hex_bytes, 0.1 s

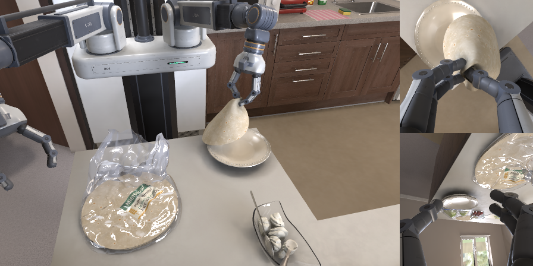R -358 413 418, 45 79 -41, 68 -1 73, 70, tips 0 -44 145, 12 43 147, -12 43 147. L 126 436 752, -19 95 -25, -85 -4 52, 0, tips 0 5 142, 12 -8 145, -12 -8 145. Camera 1496, 0 60 80, 100 0 0

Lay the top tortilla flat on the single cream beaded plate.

80080080080080080070F80080080080080080080080080078A79586A7C87877E9FFF800800800800800800800800800
